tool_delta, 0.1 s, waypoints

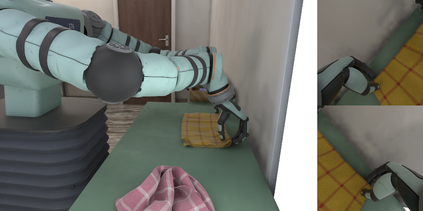R 186 276 598, -18 98 2, 98 18 -9, 17, tips 12 25 104, 18 54 105, 4 54 105. L 222 275 820, -17 98 4, -96 -18 23, 15, tips 13 -26 104, 18 -54 105, 3 -53 105. Base. Camera 297, 0 29 96, 100 1 0

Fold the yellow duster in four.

R500502499495500500506t500497500i500502500m500503500 L500499500504500500505t500502500i500497500m500498500 B500500500
